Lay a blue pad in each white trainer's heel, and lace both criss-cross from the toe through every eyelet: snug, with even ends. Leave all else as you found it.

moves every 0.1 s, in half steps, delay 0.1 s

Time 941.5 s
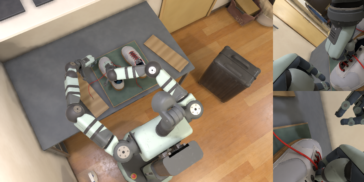C569 R481853418525593527434496575000t512535606i514544606m505537562r492534555e543780383 L457835418523595520438530427000t513469604i513452605m505464563r492466556e445783323

R505486497476492529500m500500497r500500497
R506486499476490529500m500500497
R506486499476490529500
R504488498477488531500r500501499
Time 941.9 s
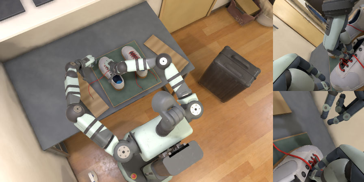C569 R481850418504599512430494571000t512535605i514543605m505537558r492534552e557777394 L457835418523595520438530427000t513469605i513452605m505464563r492466556e445783323

R504490498479488532500e574528543
R504490498480488533500
R504492498480488533500
R500490497482490534500
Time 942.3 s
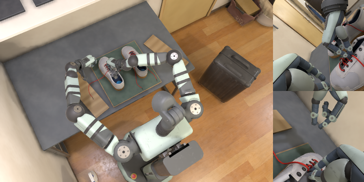C569 R480848417481598496426488567000t512535605i514543605m505537557r492535551e572781402 L457835418523595520438530427000t513469604i513452605m505464563r492466556e445783323

R498488496483494536500
R498488493485498534500
R499490494486500533500i501492497
R498492496491500526500t501509498
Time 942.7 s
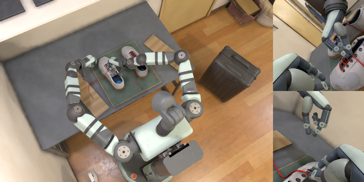C569 R479845416458589485428478566000t512535605i514543605m505537557r492535551e584788407 L457834418523595520438530427000t513469605i513452605m505464563r492466556e445783323

R500494497493500518500r500500499
hold
R500498497499500504500t502509497i502492497m500500499
R501500498
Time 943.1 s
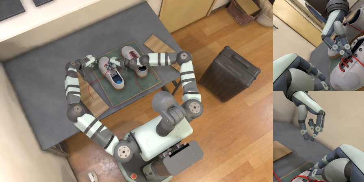C569 R478844415449584481431473567000t511535606i514543605m505537557r492535550e589792408 L457834418523595520438530427000t513469604i513452605m505464563r492466556e445783323

Ri502491497
hold
hold
R501494498496502502500t501509497r500500499
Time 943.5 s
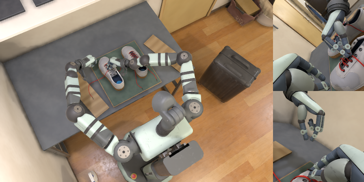C569 R478844415448583481431472567000t512536605i515543606m505537556r492535550e590793408 L457835418523595520438530427000t513469604i513452605m505464563r492466556e445783323

R501488498492506506500i500491496m500500499
R504480498486512514500
R504474498481516520500
R504470498477520522500t502510497
